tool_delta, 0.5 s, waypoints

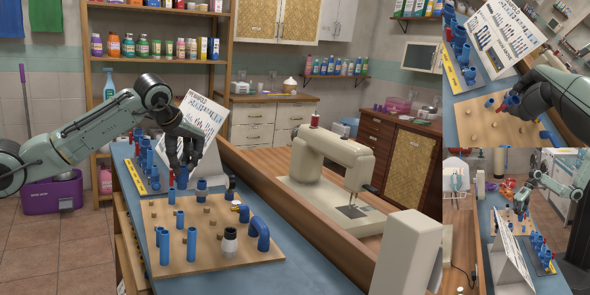R -86 360 881, 3 100 3, 56 -4 83, 20, tips 20 37 149, 31 76 151, 8 75 150, -13 51 68. Camera 500, 2 32 95, 100 -6 0

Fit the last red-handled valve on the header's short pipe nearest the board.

R609533479500500495486t502520494i498489497m500492497r500500500
